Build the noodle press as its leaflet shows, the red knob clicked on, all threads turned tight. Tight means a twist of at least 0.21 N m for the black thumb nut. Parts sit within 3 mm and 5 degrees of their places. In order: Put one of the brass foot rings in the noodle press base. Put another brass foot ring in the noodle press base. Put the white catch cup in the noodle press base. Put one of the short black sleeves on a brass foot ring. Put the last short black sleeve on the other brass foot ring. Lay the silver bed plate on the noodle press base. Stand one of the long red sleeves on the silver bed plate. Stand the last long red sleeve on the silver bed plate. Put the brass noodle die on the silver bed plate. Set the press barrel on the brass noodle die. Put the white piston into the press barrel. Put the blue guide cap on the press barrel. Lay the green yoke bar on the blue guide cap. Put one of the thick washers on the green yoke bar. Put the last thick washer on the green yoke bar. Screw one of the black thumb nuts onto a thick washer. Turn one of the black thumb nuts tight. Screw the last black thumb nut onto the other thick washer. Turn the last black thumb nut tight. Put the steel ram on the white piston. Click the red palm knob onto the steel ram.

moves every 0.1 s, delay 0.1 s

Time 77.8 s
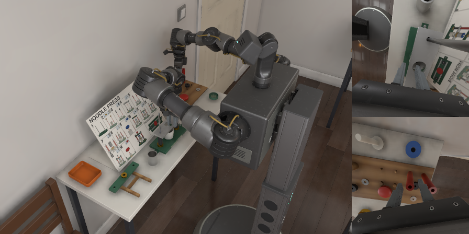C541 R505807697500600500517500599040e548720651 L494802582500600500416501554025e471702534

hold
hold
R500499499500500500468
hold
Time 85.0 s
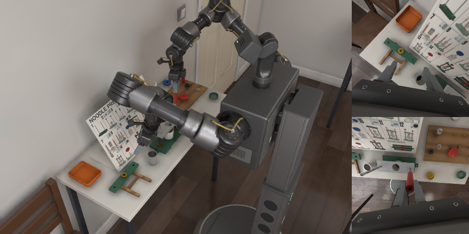C541 R500765601500600499526500596018e547674636 L455786529457590505512500599068e455680495

R500538500501501501500
R500530500
R500521500
R500515500500500500514
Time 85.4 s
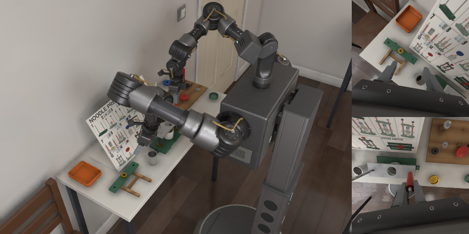C541 R500781601500600500527500596018e542685637 L455786529457590505512500599068e455680495

R500507500
R500503500
hold
hold
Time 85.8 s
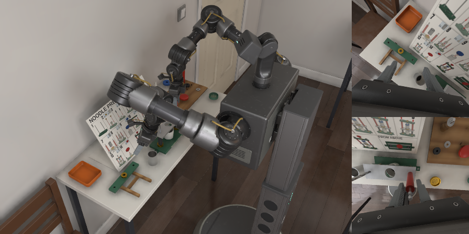C541 R500784601500600500527500596032e541686637 L455786529457590505512500599068e455680495

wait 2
R500488500
R500476500
R501462501500500501500
R503455504500500502500
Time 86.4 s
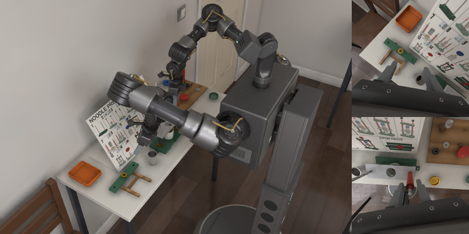C541 R499780602500600500527500596032e542684637 L455786529457590505512500599068e455680495

R506453512501500502500e525467505
R509458520501500502508e529470508
R512470533501500503500e533480516
R514485544501500503500e535492524
